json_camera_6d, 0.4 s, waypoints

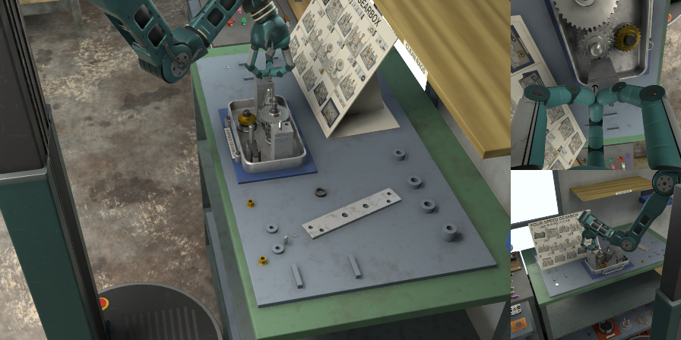R 34 -231 1676, 1 74 68, -86 -34 38, 2, tips 0 -10 136, 9 5 136, -7 4 136. Base. Camera 1941, -1 -75 -66
{"arm": {"position": [0.034, -0.231, 1.676], "rotation": [-0.506, 0.585, -0.633, -0.862, -0.339, 0.376], "gripper": 0.002, "thumb": [0.000, -0.010, 0.136], "index": [0.009, 0.005, 0.136], "middle": [-0.007, 0.004, 0.136]}, "base": [0.000, 0.000, 0.000]}

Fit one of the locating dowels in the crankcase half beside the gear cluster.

{"arm": {"position": [0.034, -0.227, 1.679], "rotation": [-0.506, 0.586, -0.633, -0.862, -0.339, 0.376], "gripper": 0.011, "thumb": [0.000, 0.009, 0.117], "index": [-0.013, -0.009, 0.113], "middle": [0.014, -0.009, 0.114]}, "base": [0.000, 0.000, -0.001]}
